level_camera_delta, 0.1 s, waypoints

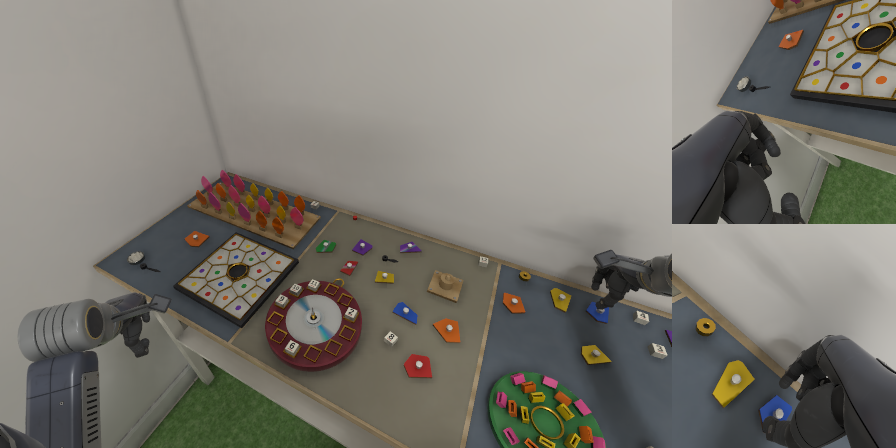R 542 562 400, 0 100 1, 35 -1 94, 20, tips 15 23 125, 15 71 125, 6 44 74, -10 40 66, -22 39 60. L -385 573 326, 0 100 0, 38 0 -93, 25, tips 16 -19 106, 16 -75 107, 6 -44 74, -10 -40 66, -21 -39 60. Base. Camera 1412, -1 66 75, 100 2 0

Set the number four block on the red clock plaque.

R595510480500514500499t499500500i500500500m500500500r500500500l500499500 L500500501500500500501t500501500i499500500m500500501r500500501l500500500 B500500500
